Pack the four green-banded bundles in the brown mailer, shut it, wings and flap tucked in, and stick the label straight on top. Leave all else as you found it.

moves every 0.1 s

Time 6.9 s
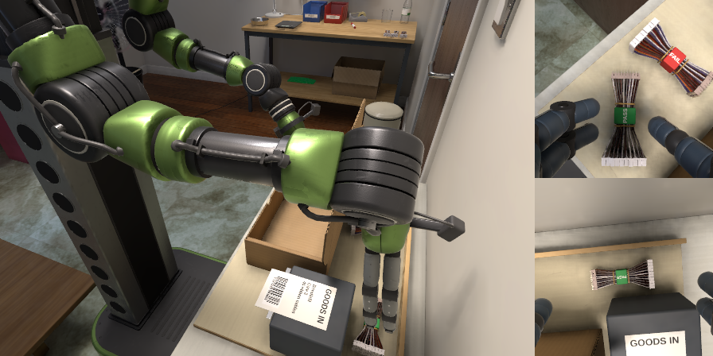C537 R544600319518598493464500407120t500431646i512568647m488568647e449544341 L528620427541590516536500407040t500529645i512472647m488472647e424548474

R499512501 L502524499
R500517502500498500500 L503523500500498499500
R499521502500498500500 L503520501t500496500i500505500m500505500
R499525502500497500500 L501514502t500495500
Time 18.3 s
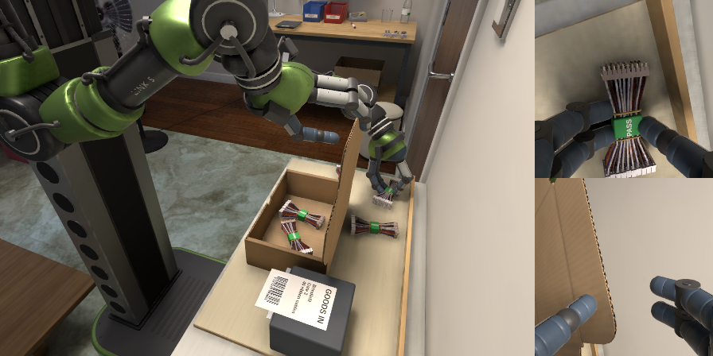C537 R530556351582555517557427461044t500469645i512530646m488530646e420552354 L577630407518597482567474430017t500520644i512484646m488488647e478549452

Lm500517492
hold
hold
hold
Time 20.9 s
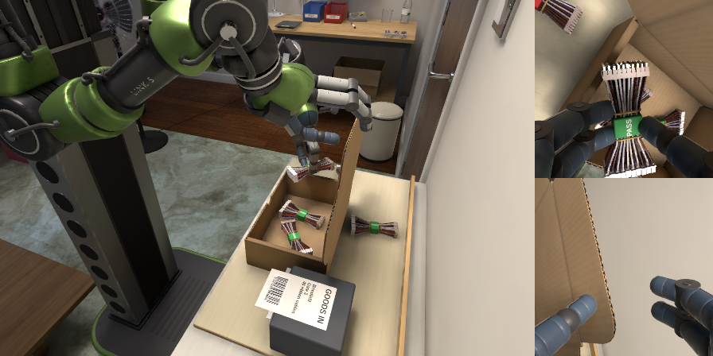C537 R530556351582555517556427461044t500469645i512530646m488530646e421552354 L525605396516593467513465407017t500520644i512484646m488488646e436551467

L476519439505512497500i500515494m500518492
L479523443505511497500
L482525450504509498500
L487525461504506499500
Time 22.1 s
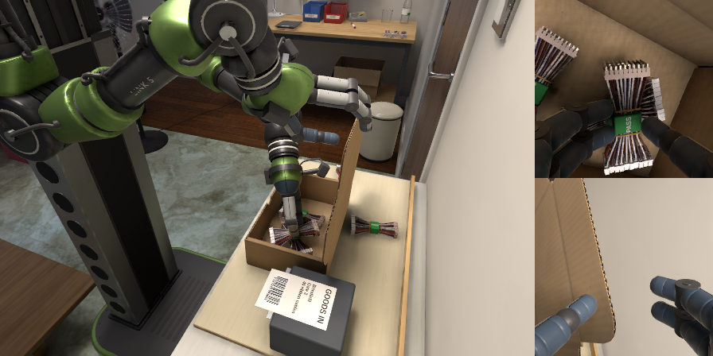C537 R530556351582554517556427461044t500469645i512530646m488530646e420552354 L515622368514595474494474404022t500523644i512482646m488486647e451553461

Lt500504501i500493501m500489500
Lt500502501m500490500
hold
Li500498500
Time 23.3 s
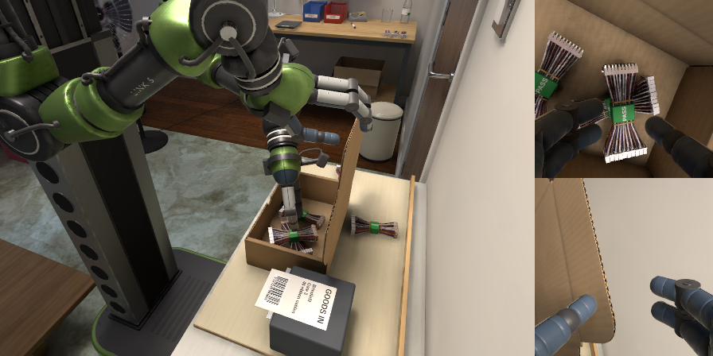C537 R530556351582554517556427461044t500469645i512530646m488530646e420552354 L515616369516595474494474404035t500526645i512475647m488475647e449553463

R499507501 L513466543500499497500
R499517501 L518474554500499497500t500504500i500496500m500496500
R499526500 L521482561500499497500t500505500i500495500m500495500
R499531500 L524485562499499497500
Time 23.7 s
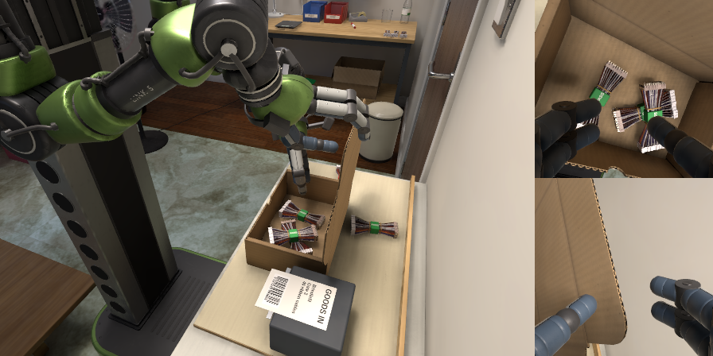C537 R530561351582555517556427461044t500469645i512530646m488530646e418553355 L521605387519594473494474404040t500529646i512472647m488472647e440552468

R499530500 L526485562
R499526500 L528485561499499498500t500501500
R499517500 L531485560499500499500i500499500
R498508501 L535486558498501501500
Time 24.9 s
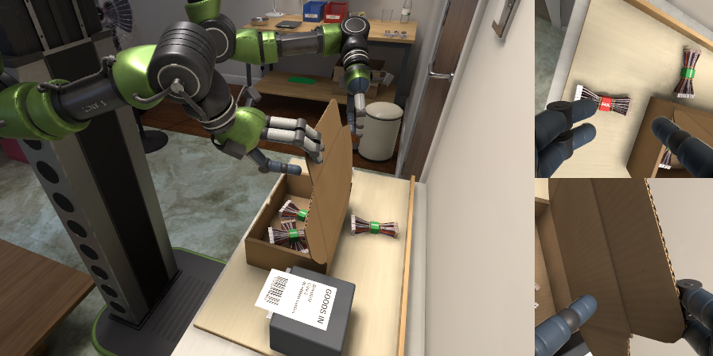C537 R515575357586550502548420464045t500469645i512531646m488531646e392550359 L558599425506592462488463408045t500531646i512470647m488470647e471551460

R472517511494507495500 L511514462505507499500
R477517509495506496500i500498500 L505514460506507497500
R482514507496504496500m500498500 L501515459507506496500
R487511506497503497500 L498516458507506495500
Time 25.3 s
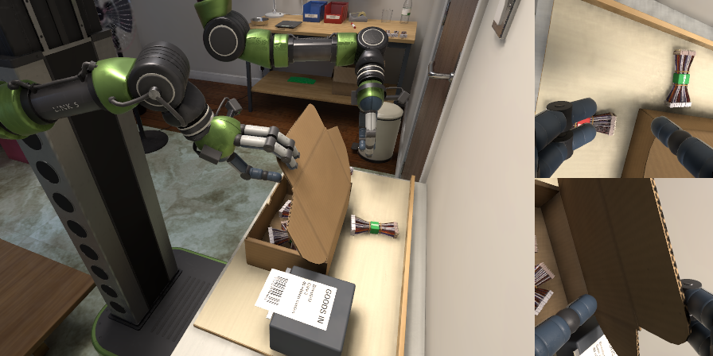C537 R508580360588546493541416466045t500469645i512531647m488531647e379547356 L561603414504594467480469407045t500531646i512470647m488470647e477549457

R492507504498502498500 L496518452508506494500
R495505502m500497500 L494520446509507493500
Ri500498500 L494522441508507493500
L494522441507506494500
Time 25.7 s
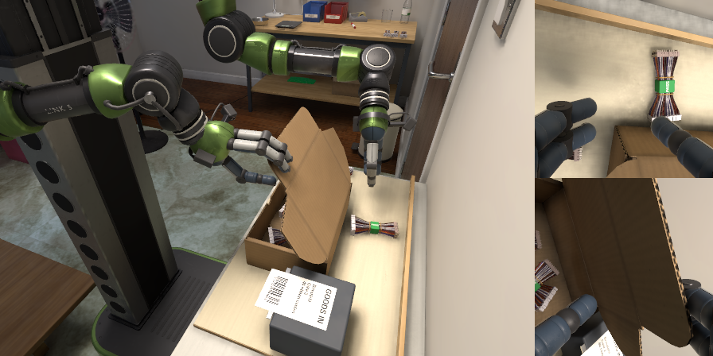C537 R505582361589544490539414467045t500469645i512530647m488531647e376546354 L561611394509597478469482407045t500531646i512470647m488470647e480548450

Rm500497500 L496519450505505496500
Rm500497500 L497515461
Rm500497500 L498508478
L498503491500500499500
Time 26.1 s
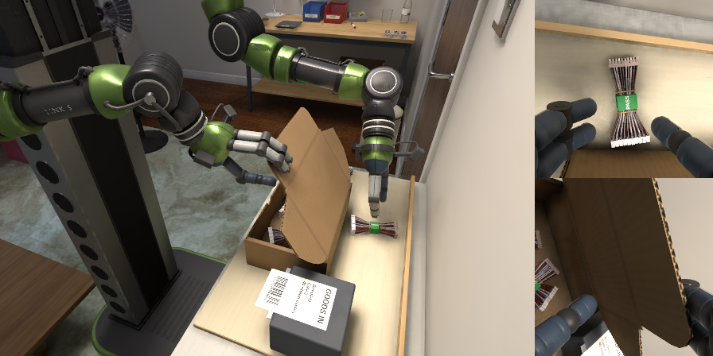C537 R505582361589544490539414467044t500469645i512529647m488530647e376546354 L560618379511598483465488407045t500531646i512470647m488470647e485545443

hold
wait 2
Ri500500501m500497499
Ri500500501
Ri500501500 L500501500
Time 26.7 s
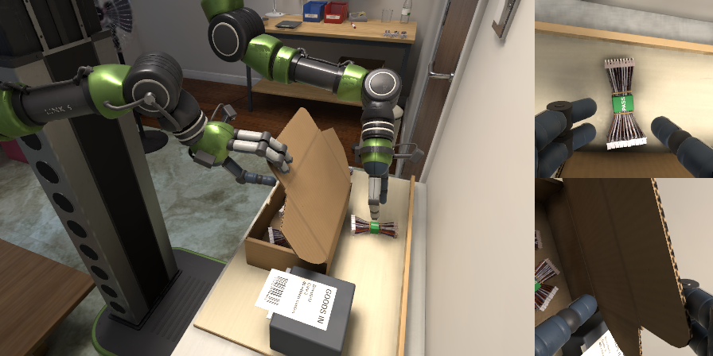C537 R505582361589544490539414467044t500469645i512529647m488530647e376546354 L560618378512598483465488407045t500531646i512470647m488470647e484545443

L500506500500501500500
L501513499
Rm500498499 L501519499
L501523498
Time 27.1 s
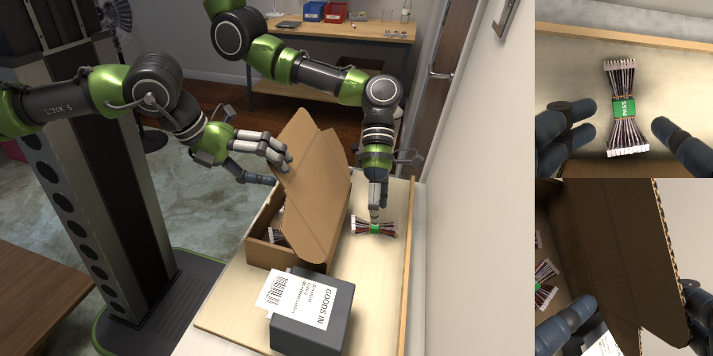C537 R505582361589544490539414467044t500469645i512530647m488529646e376546354 L560622378512598483464488407045t500531646i512470647m488470647e486544442

L500523499
Rm500498500 L501519499t500496500i500504500m500505500
L500513500t500495500i500505500
L500507500t500495500i500505500m500505500
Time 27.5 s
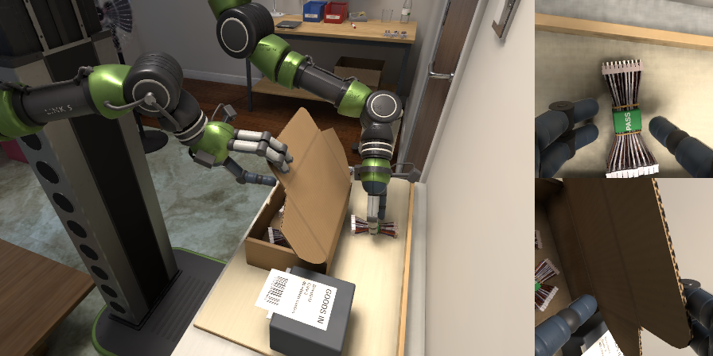C537 R505582361589544490539414467044t500469645i512530647m488530646e376546354 L561629377512598483464488407039t500528646i512472647m488473647e490542440

Rm500498500 Lt500495500i500505500m500505500
L499501500t500495500i500505500m500505500
Lt500495500i500505500m500505500
Lt500495500i500505500m500505500
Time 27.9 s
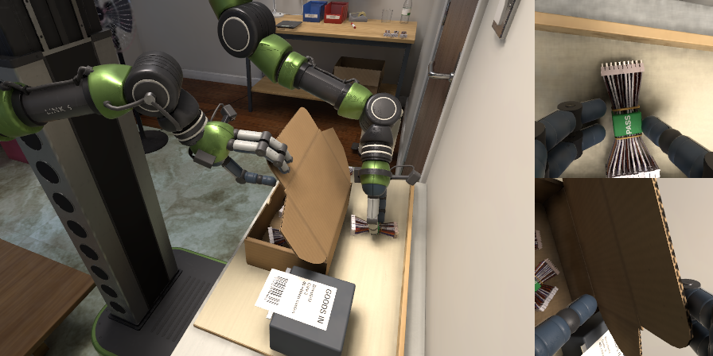C537 R505582361589544490539414467044t500469645i512530647m488530647e376546354 L561630377512598482464488407029t500523646i512477647m488478647e490542440

L499500501t500495500i500505500m500505500
Lt500495500i500505500m500506500
Lt500501500i500501500m500506500
Lt500501500m500506500
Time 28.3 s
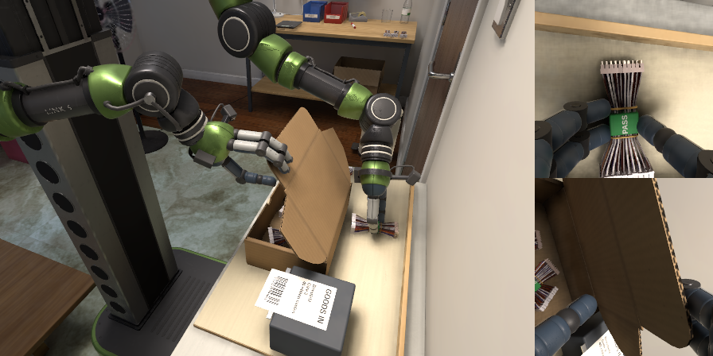C537 R505582361589544490539414467044t500469645i512530647m488530647e376546354 L561630377512598482464488407020t500519646i512481647m488483647e490542440

Lt500491497i500507498m500505498
L499500500t500481493i500513496m500510496
Lt500476489i500517493m500514493
L499498501t500478490m500515493
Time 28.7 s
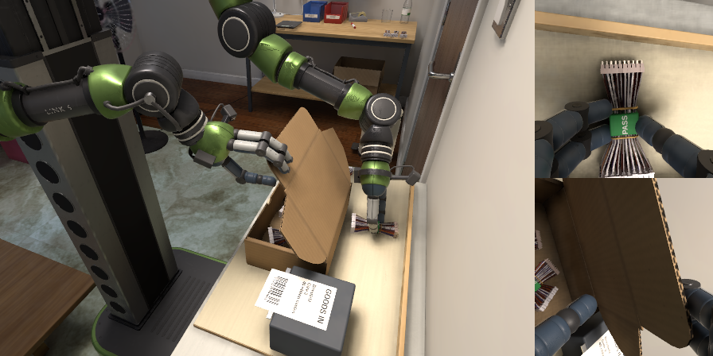C537 R505582361589544490539414467044t500469645i512530647m488530647e376546354 L561630377512598483464488407017t500517645i512482647m488485647e490542440

L500491507i500518493m500516493
L502483515498500500500m500517493
R500498501 L507477530496500499500t500481492
R503496500501500501500 L511475545495499499500
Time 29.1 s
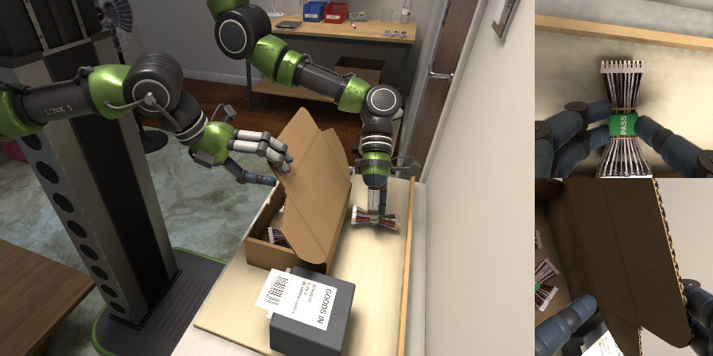C537 R505582361589544490539414467044t500469645i512530647m488530647e376546354 L562626382512597481464486408016t500516644i512482647m488484647e487544443

R508493497501498501500 L513478557494499499500
R513491494501495501500 L513481563494499499500
R518489489500490502500 L511484565494498499500
R521488485499485502500m500499500 L507484566494498499500
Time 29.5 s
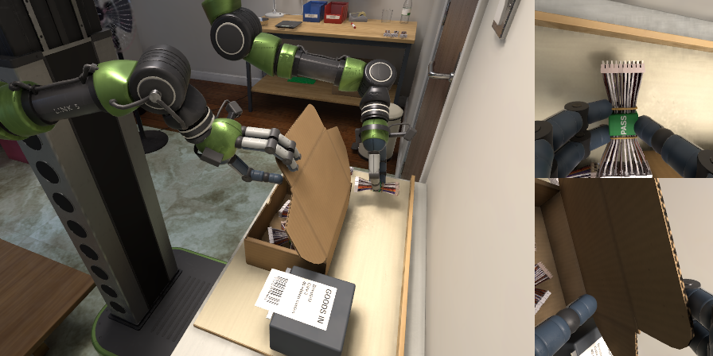C537 R509580359589546495542415469044t500469645i512530647m488529647e381548357 L566618403514595473465480408016t500516644i512482647m488484647e483547452

R524488482498482501500 L499484565494498499500
R525489481497480500500m500501500 L489481562495497498500
R524488480497479499500 L473477552497496498500
R522487481497478499500 L458474539499496497500
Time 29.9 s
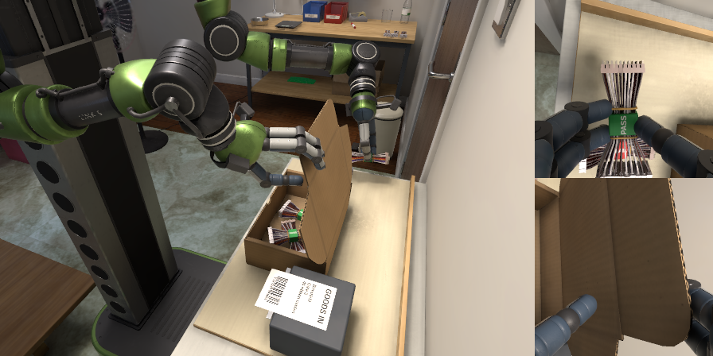C537 R518576353587547515549415482044t500469645i512530647m488529647e395551361 L564612424517593468468474409016t500516644i512482647m488484647e474550460

R518487483498481498500 L446473521501496497500
R514490486498484498500 L440474505502496497500
R509494490499489498500 L437477489503496497500
R505496494499493499500 L438481477504496497500
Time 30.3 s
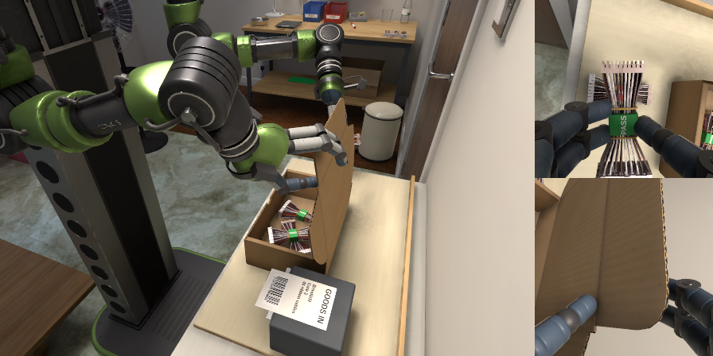C537 R524573349584545531550413493044t500469645i512530647m488529647e408553358 L547604429522593469471476407016t500516644i512482647m488484647e450553460

R502498498 L442486466504496498500
L448492458504495498500
Rt500501500 L458500450504495498500
R500499500500500500500 L467509444503496498500
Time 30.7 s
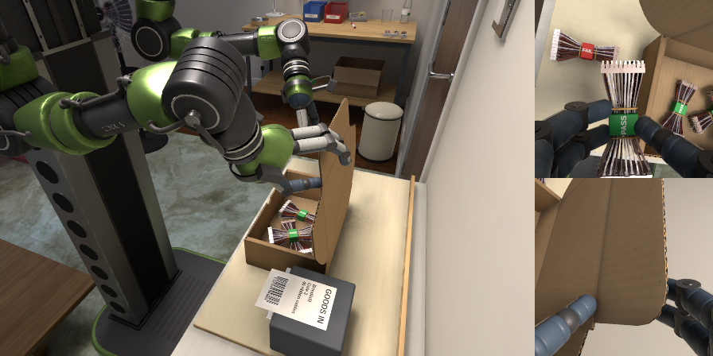C537 R525572348582545534549413496045t500468645i512530647m488529647e409553358 L526600415527594477477483404016t500516644i512482647m488484647e431550465

L478518440502496498500
L486526440502496498500
L494532446
L498535454501498499500
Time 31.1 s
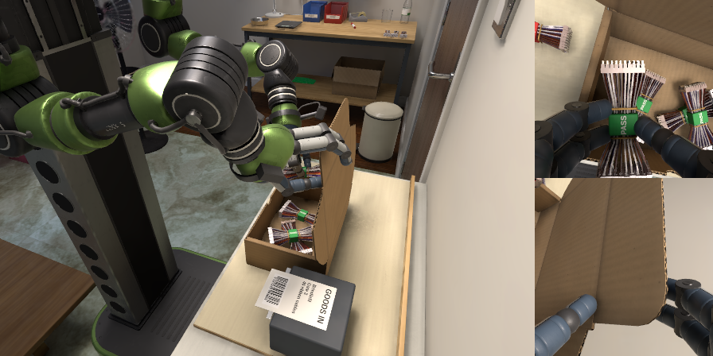C537 R525572348582545534549413496044t500469645i512530647m488529647e410553358 L520608394530594482481488403016t500516644i512482647m488484647e436551470

L501533467
L501529478m500518492
L502524488499499500500
L501519494t500486495i500514495m500514495
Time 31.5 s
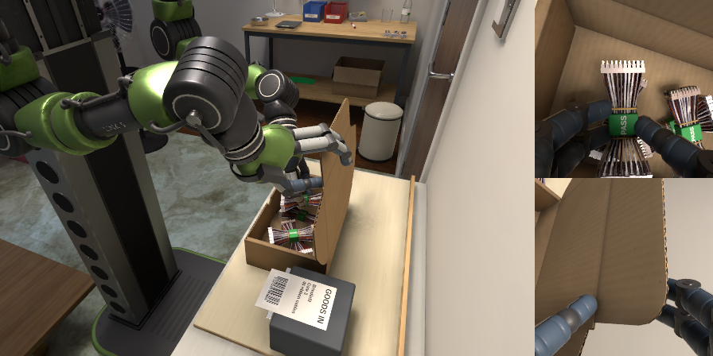C537 R525572348582545534549413496044t500469645i512530647m488529647e410553358 L521619385530594483482488402016t500516644i512482647m488484647e443552467

L501512498t500495499i500505499m500505499
R499500501 L500507500t500501500i500499500m500499500
L500502500t500502500i500498500m500498500
Lt500503499i500497499m500497499
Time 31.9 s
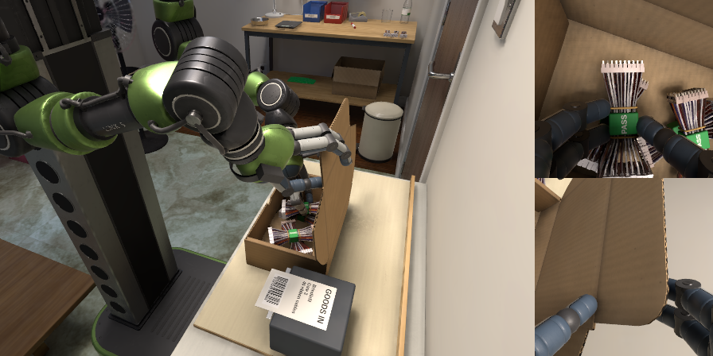C537 R525572348582545534549413496044t500469645i512530647m488529647e409553358 L521622384530594483483488402020t500519645i512480647m488483647e444552466

Lt500503500i500496500m500496500
Lt500507500i500494500m500492500
Li500496500
Lm500496500
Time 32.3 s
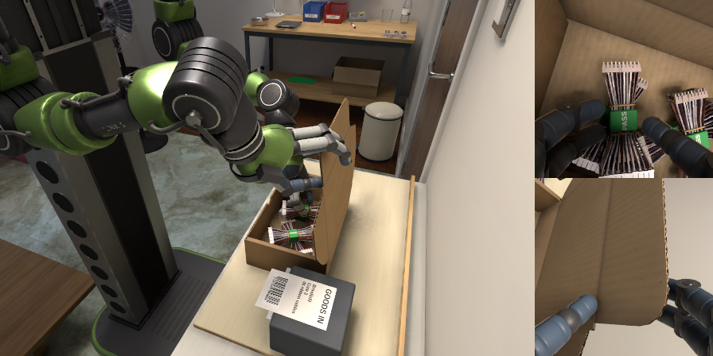C537 R525572348582545534549413496044t500469645i512530647m488529647e409553358 L521622384530594483483488402030t500524645i512476647m488477647e444552466

R498499499i500499500 L499498501t500502501
R494498493502501501500t500504499i500496499m500497499 L498489503500502498500
R490496487504504502500t500502500i500498500m500499500 L497478506500505497500
R489496484509507505500t500503500i500497500m500497500 L496471510500510494500
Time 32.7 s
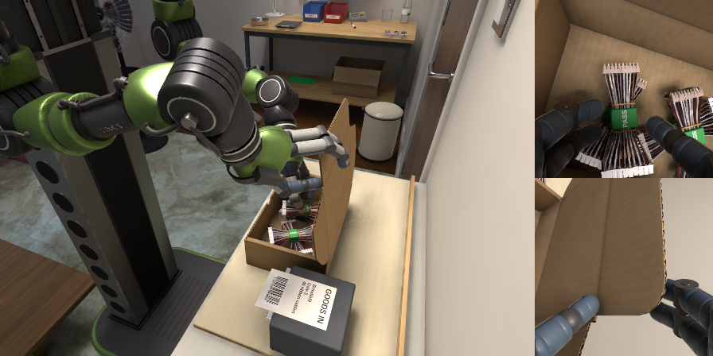C537 R523572346582545534550414493040t500471645i512528646m488528646e409553358 L521619385531593482480488403035t500527646i512475647m488475647e443552467

R491497484512510507500t500500501i500499500m500500501 L496470515500514491500
R495499487515512508500i500500499 L497474518500518488500
R498500489515513509500t500499500i500501500 L500479521500519488500t500502500i500497500m500497500
R499502491516513509500 L504483523499520488500
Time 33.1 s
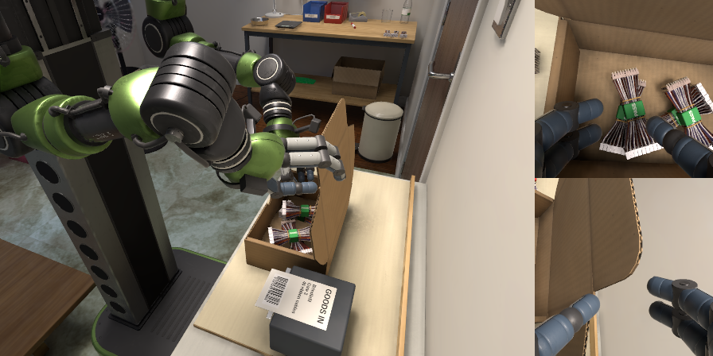C537 R521571341582547531555420475039t500471646i512527646m488528647e411553357 L520610390537590476463491407035t500527646i512475647m488475647e437551471

R500502492516513509500 L509485526499520488500
R499504492516513510500 L516485531498520488500
R498506491515514510500 L525484536497520489500
R495511487514514510500 L532486540497521490500
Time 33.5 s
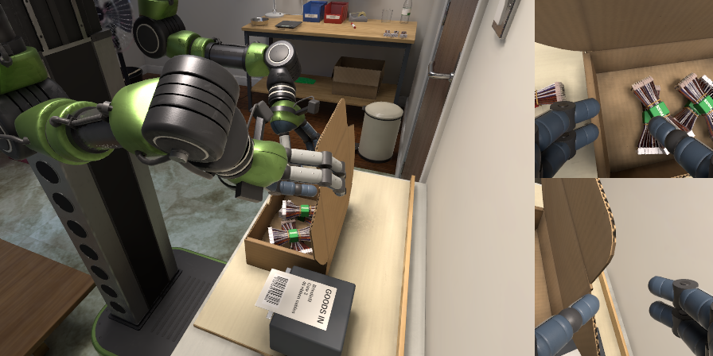C537 R521573338581552527558434452040t500471645i512528647m488528647e414553356 L524605399543583465441496419040t500529646i512472647m488472647e433551467

R492516483513514511500 L536488541498521490500
R488524478513514512500 L536491538499521490500
R487532475512514513500 L535493532500521490500
R488536477513514513500 L535493524500520489500
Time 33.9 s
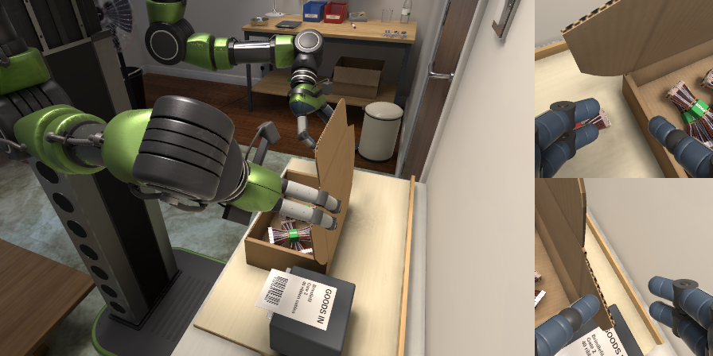C537 R519579331578559522556451433040t500471645i512528647m488528647e415553355 L536600412542576451422503437040t500529646i512472647m488472647e443552461

R491535480513513513500 L535492517500519490500
R494532484514512512500 L532492509500516491500
R496528487513512511500 L528493504501513493500
R496522491511510510500 L517495500
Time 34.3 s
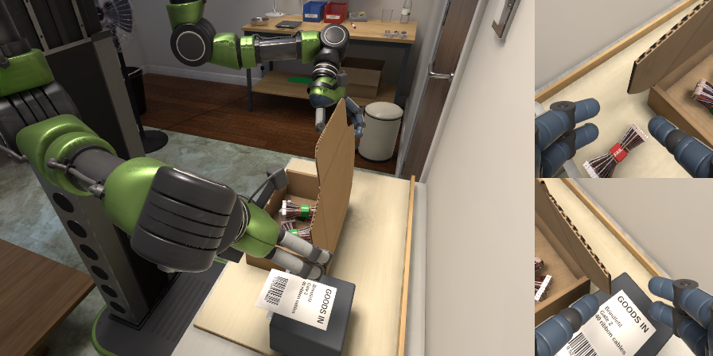C537 R516593323570568521549475417040t500471645i512528647m488528647e418552352 L549598418538571441410513458040t500529646i512472647m488472647e457553460

R496515495508508507500
R497508497505505504500 L500499500500501500500
hold
hold
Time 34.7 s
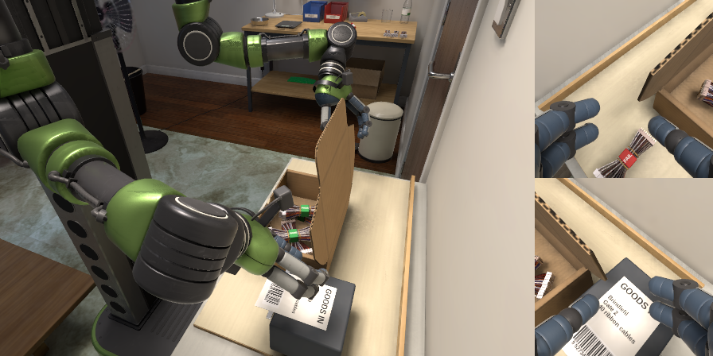C537 R515597322567571521544484412040t500471645i512528647m488528647e419552350 L551597418537571440409515460040t500529646i512472647m488472647e460552460

hold
hold
hold
R503500506501502501500t500504500i500496500m500495500 L499500492501500501500t500495500i500505500m500505500
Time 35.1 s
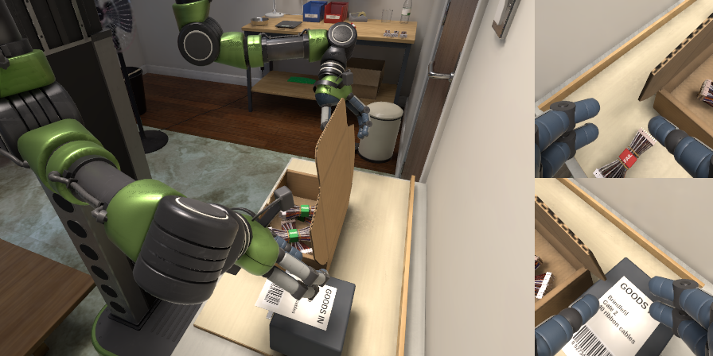C537 R515597322567571521544485411040t500471645i512528647m488528647e419552350 L552597418537571440409514461040t500529646i512472647m488472647e460552460

R507501513502503502500t500505500i500495500m500494500 L497501485501500502500t500494500m500506500
R510502520502503502500i500495500m500494500 L495502478t500494500i500505500m500506500
R511502523t500505500i500495500m500495500 L492502476t500498500i500501500m500502500
R510501523t500502499i500498499m500497499 L492501476t500494498i500505499m500505499
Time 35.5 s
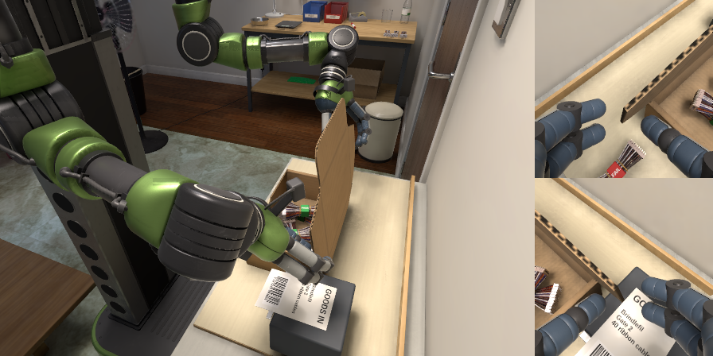C537 R519598328566572520541487410028t500477645i512522647m488521647e419552352 L550598410536572441409513461029t500523646i512477647m488478647e460552459

R508500521t500509498i500494499m500493498 L492501479t500498500i500503500m500502500
R505500514500500500500t500502499i500498499m500497499 L494500486500500500500t500496499i500503499m500503499
Rt500506499i500495499m500495499 Lt500501500i500501500m500501500
Rt500497502i500501501m500502501 Lt500501500
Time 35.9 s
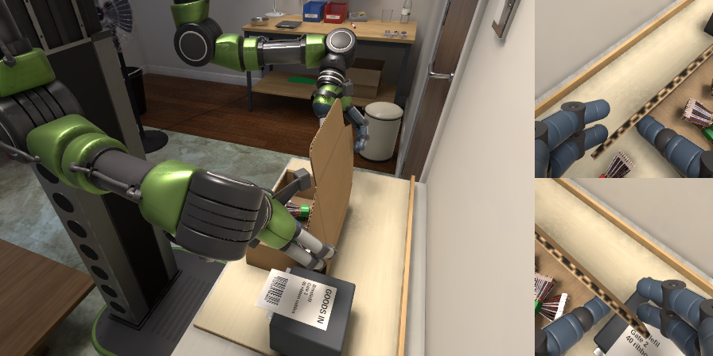C537 R521599333566572520541487410020t500482644i512519645m488517646e418552353 L549598405536572441409513461022t500519645i512480646m488480647e459552459

Rt500501501i500498501m500498501 Lt500497500i500503500m500504500
Rt500497501i500497501m500502501 Li500504500m500505500
Ri500496500m500501500 Lm500505500
Ri500495500 Lt500496501i500504501m500500499
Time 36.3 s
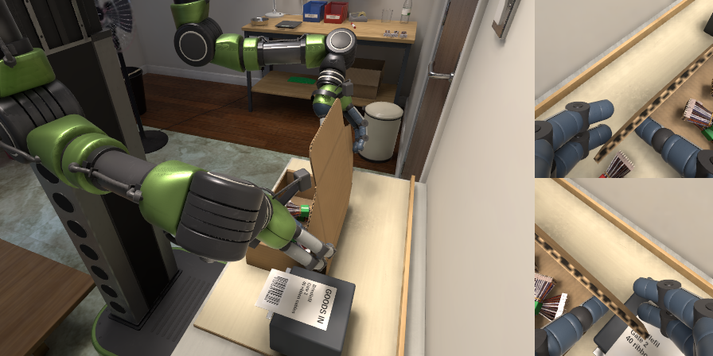C537 R521599333566572520541487410020t500480645i512516646m488518647e419552353 L549598405536572441409513461017t500517645i512483646m488483647e459552459

Ri500495500 Li500504501m500499500
Ri500495500 Lt500501500i500505500
Ri500495500 Li500506500
Ri500495500 Li500506500
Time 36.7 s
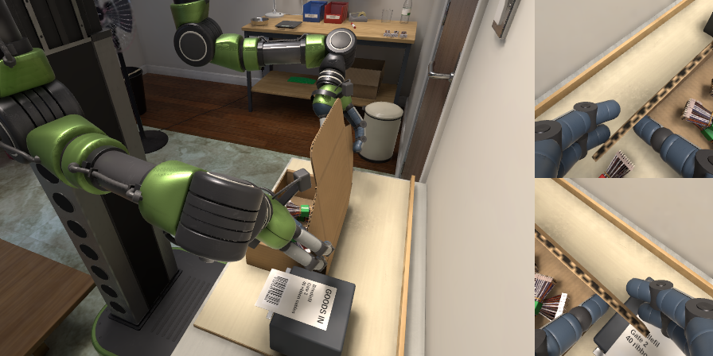C537 R521599333566572520541487410018t500479645i512510647m488519646e419552353 L548598405536572441409513461014t500517645i512489647m488482647e459552459

Ri500495500 Li500506500
R499499501i500495500 Li500506499
Rt500505498i500497498m500496499 Lt500491497i500507497m500508498
Rt500516494i500490495m500488496 Lt500481492i500513493m500516494
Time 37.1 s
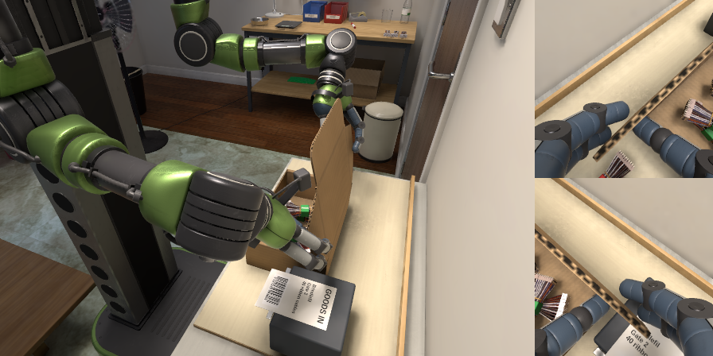C537 R521598333566572520541487410012t500482644i512505645m488517646e418552353 L549598405536572441409513461006t500514644i512497645m488484647e459552459

Rt500504500i500499500m500496500 Lt500499501i500501501m500501500
Rt500497501i500502501m500501500 Lt500496498i500503499m500507497
Rt500504499i500497499m500493498 Lt500487494i500511495m500514495
Rt500516493i500488494m500485494 Lt500480489i500517490m500520491
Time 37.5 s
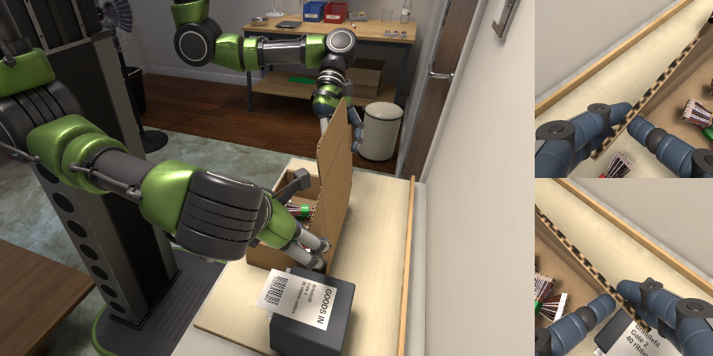C537 R521598333566572520541487410008t500485644i512503645m488515646e418552353 L548598405536572441409513461002t500511643i512499645m488486646e459552459

Rt500515493i500489494m500487495
Rt500510496i500493497m500490496 Lt500481490i500516491m500518492
Rt500512495i500492496m500488496
Rt500514494i500490495m500486495
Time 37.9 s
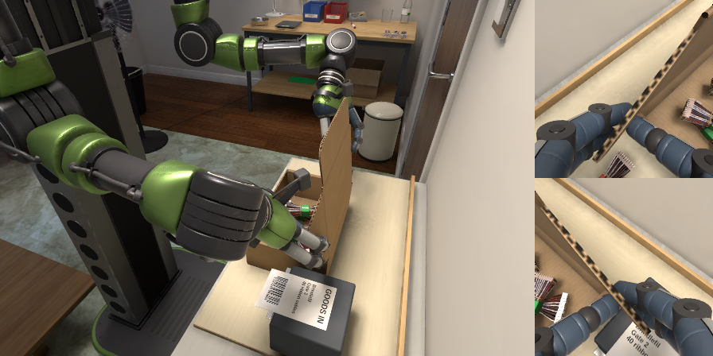C537 R521599333566572520541487410001t500488643i512500644m488512645e418552353 L548598405536572441409513461000t500510643i512500644m488488645e459552459

Rt500517492i500488494m500485494
Rt500519490i500486492m500483492
hold
Rt500519490
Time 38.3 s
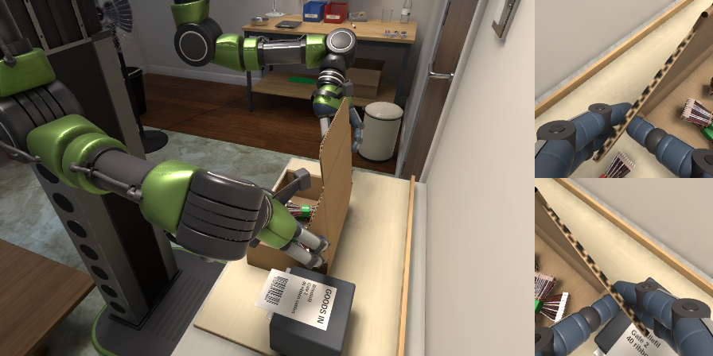C537 R521599333566572520542487410000t500488643i512499644m488511645e418552353 L549598405536572441409513461000t500510643i512500644m488488645e459552459

Rm500484493
R499499500500501500500 L499499501500499500500i500517490
R497500501501504501500 L497500501500496501500
R496500503502508501500 L495500501499492503500
R493501505503514502500 L491501501499487504500
